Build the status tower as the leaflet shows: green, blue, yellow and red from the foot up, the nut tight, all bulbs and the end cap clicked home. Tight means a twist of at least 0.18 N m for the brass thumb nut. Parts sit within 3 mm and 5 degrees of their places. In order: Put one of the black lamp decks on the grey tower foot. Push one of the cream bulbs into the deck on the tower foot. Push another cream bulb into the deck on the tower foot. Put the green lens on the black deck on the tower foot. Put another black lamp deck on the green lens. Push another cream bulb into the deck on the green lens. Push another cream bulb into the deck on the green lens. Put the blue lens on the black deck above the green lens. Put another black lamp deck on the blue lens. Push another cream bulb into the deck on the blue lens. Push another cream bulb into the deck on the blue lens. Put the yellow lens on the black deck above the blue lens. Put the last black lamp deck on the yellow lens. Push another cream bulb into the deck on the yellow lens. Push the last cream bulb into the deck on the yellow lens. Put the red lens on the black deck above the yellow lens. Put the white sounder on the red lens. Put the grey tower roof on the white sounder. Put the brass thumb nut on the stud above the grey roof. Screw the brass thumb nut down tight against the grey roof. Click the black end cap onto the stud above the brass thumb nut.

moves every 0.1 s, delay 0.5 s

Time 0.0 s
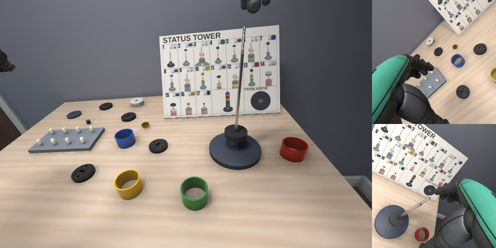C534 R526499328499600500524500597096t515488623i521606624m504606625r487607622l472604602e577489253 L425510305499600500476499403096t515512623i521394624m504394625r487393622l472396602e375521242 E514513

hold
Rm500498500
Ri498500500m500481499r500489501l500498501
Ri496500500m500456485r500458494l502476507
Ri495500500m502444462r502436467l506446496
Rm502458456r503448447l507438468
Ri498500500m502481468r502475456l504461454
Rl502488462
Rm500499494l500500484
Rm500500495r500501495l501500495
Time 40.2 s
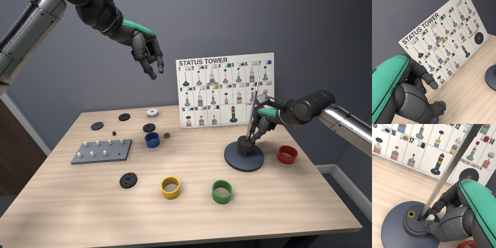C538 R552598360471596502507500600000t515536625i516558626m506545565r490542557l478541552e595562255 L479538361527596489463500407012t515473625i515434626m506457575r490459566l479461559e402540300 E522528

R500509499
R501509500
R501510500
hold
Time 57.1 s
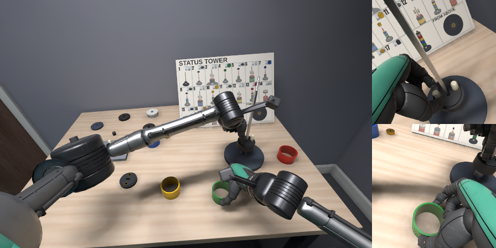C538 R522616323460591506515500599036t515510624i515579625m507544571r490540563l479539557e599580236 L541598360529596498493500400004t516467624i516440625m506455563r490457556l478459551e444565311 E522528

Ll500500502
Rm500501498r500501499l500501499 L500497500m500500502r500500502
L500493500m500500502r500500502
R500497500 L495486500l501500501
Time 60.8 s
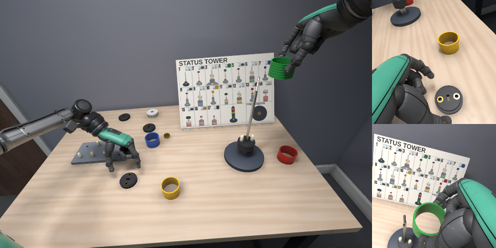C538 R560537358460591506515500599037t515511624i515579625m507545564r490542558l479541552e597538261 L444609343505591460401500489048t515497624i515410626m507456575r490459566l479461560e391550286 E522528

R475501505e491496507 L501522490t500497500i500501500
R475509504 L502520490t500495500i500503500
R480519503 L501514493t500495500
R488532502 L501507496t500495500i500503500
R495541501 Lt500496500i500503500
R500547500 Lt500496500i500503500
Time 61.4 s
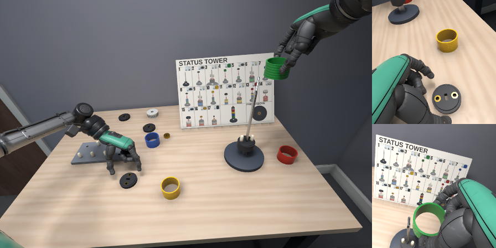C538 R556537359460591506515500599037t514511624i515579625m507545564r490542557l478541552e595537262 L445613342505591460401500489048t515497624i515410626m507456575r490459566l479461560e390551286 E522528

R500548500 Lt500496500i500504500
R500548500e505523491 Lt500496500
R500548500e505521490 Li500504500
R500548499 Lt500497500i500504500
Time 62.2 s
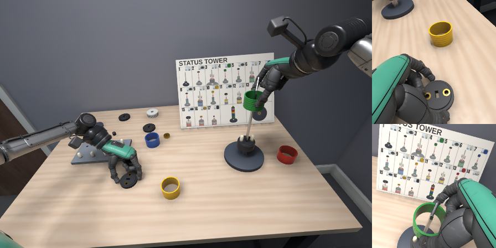C538 R548564361460591506515500599037t514511624i515579625m507545564r490542557l478541552e595551260 L445619339505591460401501489036t515488624i515416626m507456575r490459566l479461560e390552285 E522528

R499527500500500501500
R500518500 Lt500492499i501507499m500500497r500500497
R501512500500500500500 Li501508499m500500497r500500497l500500498
R500506501 Lm500500497l500500498
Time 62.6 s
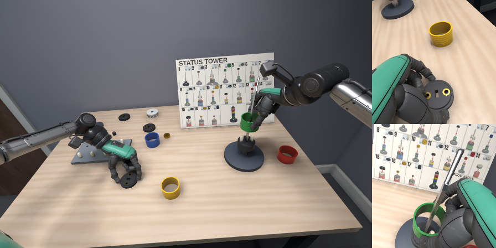C538 R548583361460591506515500599037t514511624i515579625m507545564r490542557l478541552e595559257 L445619339505591460401501489034t515487624i515417626m507456575r490459566l479461560e390552285 E522528

R500504501 Lm500500497r500500497l500499498
R501503500t499508499 Li500507500m500500497r500500497l500499498
R502503498
R501503497 L500500500m500500497r499499498l500499498
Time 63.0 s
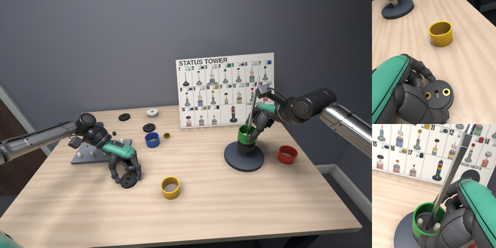C538 R548594361459591506515500599037t515510625i515579625m507545564r490542557l478541552e594564255 L445619339505591460401500489033t515486625i515419626m507456572r490460563l479460557e390552285 E522528

R499502498
R497501500
R497501501 Lm500499499r500499499
R499501502
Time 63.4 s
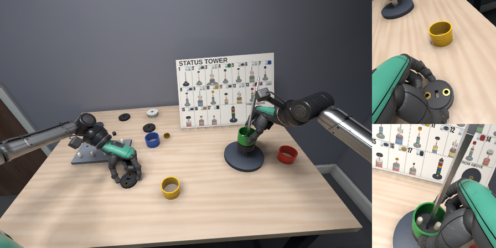C538 R548596361460591506515500599037t516511625i515579625m507545564r490542557l478541552e594565255 L445619339505591460401500489033t515486624i516419625m507456568r491460560l479460554e390552285 E522528

R501501502t501506500i501494500
R501500501t500502500i500498500
R500500499t500499500i500501500
Ri500502500
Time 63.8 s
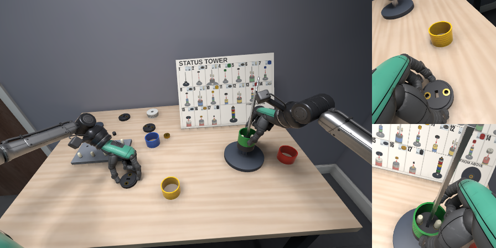C538 R548597361460591506515500599036t514511624i515579625m507545564r490542557l478541552e594565254 L445619339505591460401501489033t515486624i515419626m507456565r490459558l478459553e390552285 E522528

Rt500498500i500502500
R500500500t500497500i500502500 L500500500500500501500
Rt500495500i500507500m500500502r500499501l500500501
Rt501494500i500509500m500499505r500500502l500500503
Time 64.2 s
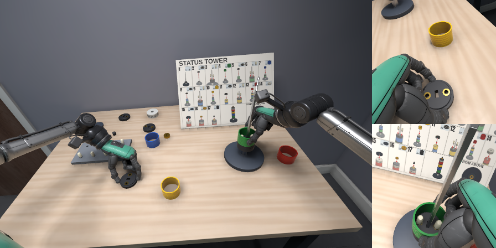C538 R548597361460591506515500599037t514510624i515579625m507545564r490542557l478541552e594565255 L445619339505591460401501489033t515486624i515419626m507455564r490458557l478459552e390552285 E522528

Rt501496500m500499507r500498506l500498505
Rm500499507
R500499500r500500504l500499502 L500498500
Rm500500503r500500502l501500502 L500492500
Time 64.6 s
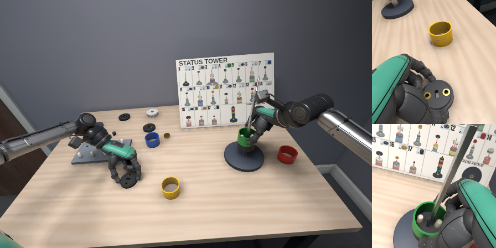C538 R548597361460591506515500599041t514507624i515582625m507545564r490542557l478541552e594565255 L445619339504591460401500489033t515486624i515419626m507455564r490458557l478459552e390552285 E522528

R504497499t500501500r500500502 L502482501500499500500
R510496498 L505473501500497500500
R520493496r500500502l500500501e511494494 L512467502500494500500
R531491494500501498500 L520466504500489499500
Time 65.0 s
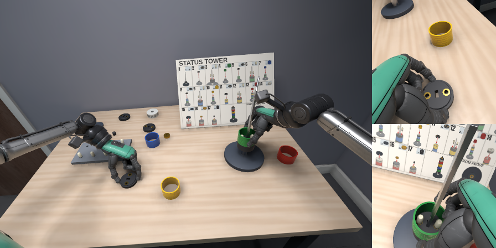C538 R548597361460591506515500599049t515503624i515590625m507544572r490540563l478539557e594565255 L445619339504591460401500489033t515486624i515419626m507455564r490458557l478459552e390552285 E522528

R541488489499502496500t500507500i500494500 L529466507500485499500
R546487484498504493500t500512500i500489500 L534468508500482500500
R548485480497506490500t500513500i500488500 L538468508500480500500
R549485478496507487500t500512500i500488500 L538469508500479499500
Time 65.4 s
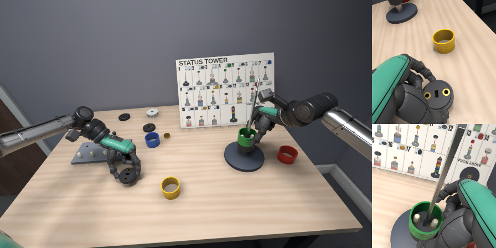C538 R551596360460591506515500599049t515503624i515590625m507544574r490540565l479540559e595565254 L446611339505591460401500487033t515486624i515419626m507455564r490458557l478459552e389549284 E522528

R549486477496507486500t500510500i500488500 L538469508500479499500
R549486476496508486500t500509500i500489500e519483482 L539469508500480499500
R549487477496508486500t500508500i500495500e518483482 L539469508500480499500
R547487478496507487500t500502500i500496500 L539468508501480499500e507502510
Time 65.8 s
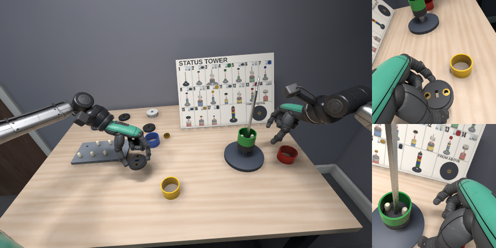C538 R567591355466594506519500598037t515511624i515583625m507544574r490540566l478539559e602562249 L458598342513591462406499466033t515486624i515419626m507455564r490458557l478459552e387545283 E522528

R539490481496506489500t500503500 L539469507501479499500e511504514
R528491486497504492500i500495499r500500499 L540468507500479499500e515506518
R517495492498503495500t500501500i500499500r501500500 L539469507500480500500e520509522
Rt500501500r501500500 L539469507500480500500e525508526
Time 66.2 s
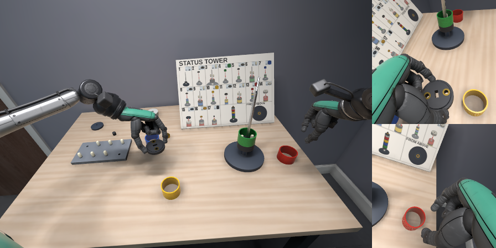C538 R587586346485599504530500596018t515523624i515569625m507544574r490540566l478539559e610557241 L474586345524591467419499441033t515486624i515419626m507455564r490458557l478459552e388544284 E522528

Rr500500501 L539469507500480500500
R500500500r499500500 L540470507500479500500
L540469507500479500500
L539469507500479500500
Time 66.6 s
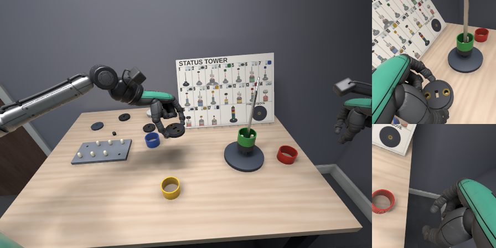C538 R602582339499600501537500593013t515527624i515565625m507544574r490540566l478539559e615552236 L490574349532591475439500421033t515486624i515419626m507455564r490458557l478459552e392546290 E522528

L539469507500480500500
L539470507500480500500
L539471506501480500500
L537471506501481500500
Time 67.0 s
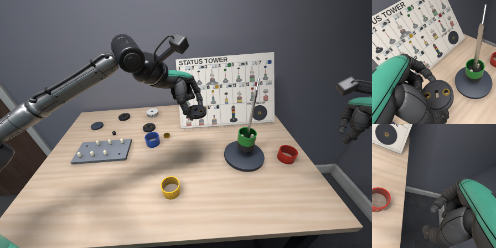C538 R603581338500600500537500593013t515527624i515566625m507544574r490540566l478540559e615551235 L505561352537592485464500407033t515486624i515419626m507455564r490458557l478459552e404548301 E522528

L532475505501484500500e545479511
L523482504500488500500
L513489502500492500500
hold
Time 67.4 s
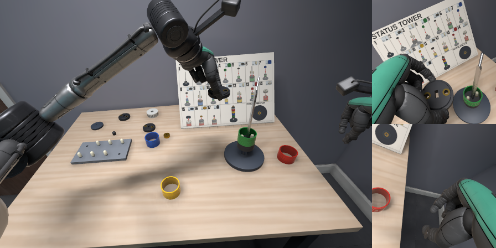C538 R603581338500600500537500593013t515527624i515566625m507544574r490540566l478540559e615551235 L521549356541591496491499400033t515486624i515419626m507455564r490458557l478459552e423546312 E522528

hold
hold
L500500500
hold
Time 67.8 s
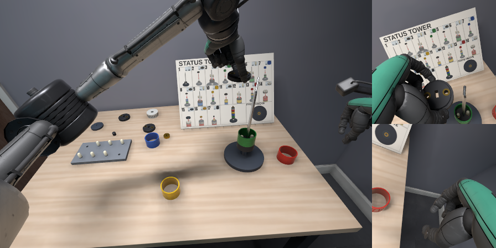C538 R603582339500600500537500593013t515527624i515566625m507544574r490540566l478540559e615551235 L533541358540591504511500401033t515486624i515419626m507455564r490458557l478459552e441539317 E522528

hold
hold
L500500500
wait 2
L504500500
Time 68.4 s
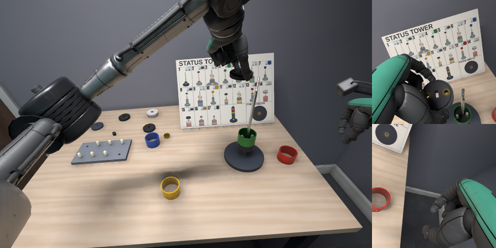C538 R603582339500600500537500593013t515527624i515566625m507544574r490540566l478540559e615551235 L533540358540591505513500401033t515486624i515419626m507455564r490458557l478459552e443538318 E522528

L510500500
L518499501501499500500
L523499501
L524501501500498500500
L520503501
L513505501
L506507500
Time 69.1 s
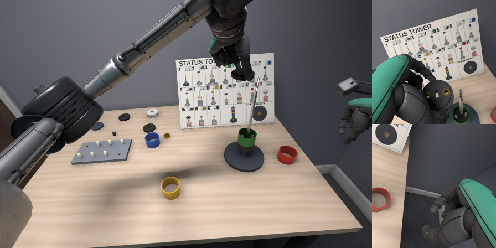C538 R603582339500600500537500593013t515527624i515566625m507544574r490540566l478540559e615551235 L535540358540591505513499401033t515486624i515419626m507455564r490458557l478459552e445538318 E522528

L502506500
L500504500
hold
hold
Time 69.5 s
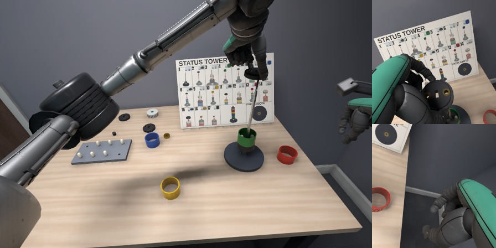C538 R603582339500600500537500593013t515527624i515566625m507544574r490540566l478540559e615551235 L544541359540591505515499401033t515486624i515419626m507455564r490458557l478459552e453537318 E522528

hold
L500505499
L500510499
L499517500
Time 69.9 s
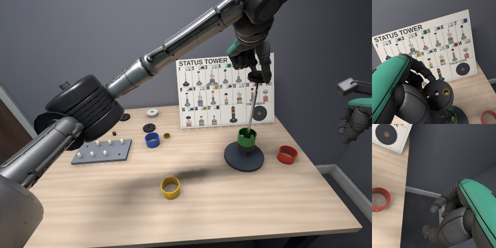C538 R603582339500600500537500593013t515527624i515566625m507544574r490540566l478540559e615551235 L546543359540591506515500401033t515486624i515419626m507455564r490458557l478459552e455538317 E522528

L499519500e494507500
L500517500
L500512499
L500507499
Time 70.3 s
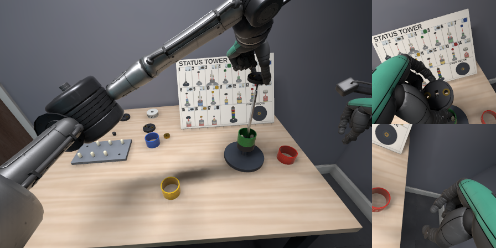C538 R603582339500600500537500593013t515527624i515566625m507544574r490540566l478540559e615551235 L546545359540591506515500401033t515486624i515419626m507455564r490458557l478459552e454538318 E522528

L500504499
L500501500
hold
hold
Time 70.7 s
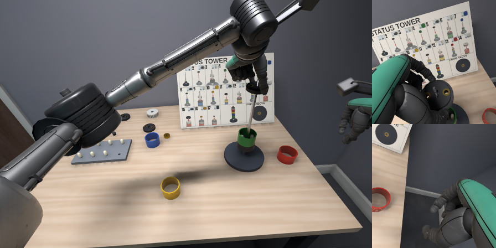C538 R603582339500600500537500593013t515527624i515566625m507544574r490540566l478540559e615551235 L546552359540591506515500401033t515486624i515419626m507455564r490458557l478459552e452541317 E522528

hold
L500502500
L500507500
L500516499
L499524499
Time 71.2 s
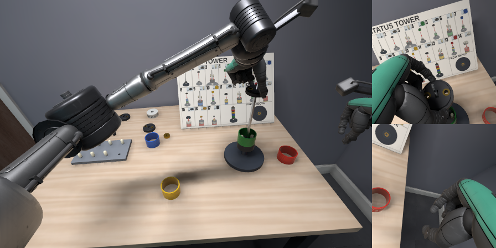C538 R603582339500600500537500593013t515527624i515566625m507544574r490540566l478540559e615551235 L546553359540591506515500401033t515486624i515419626m507455564r490458557l478459552e452543317 E522528

L499531499
L500536499
L500539499e493515497
L500540499
L499539499
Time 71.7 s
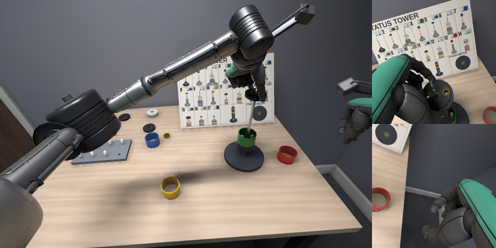C538 R603582339500600500537500593013t515527624i515566625m507544574r490540566l478540559e615551235 L546557359540591506515500401033t515485624i515418626m507455564r490458557l478459552e451544317 E522528

L499538499
L500534499
L500528499
L500519499
